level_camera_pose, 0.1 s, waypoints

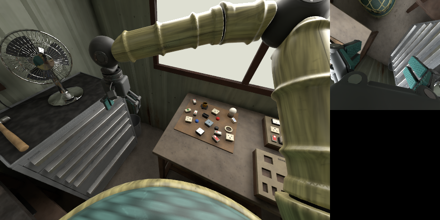R -178 368 381, 0 100 0, -99 0 17, 112. Base. Camera 690, 0 71 71, 100 0 0
R456592345500600500401500517112 B500500500

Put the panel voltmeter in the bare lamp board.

B500500408
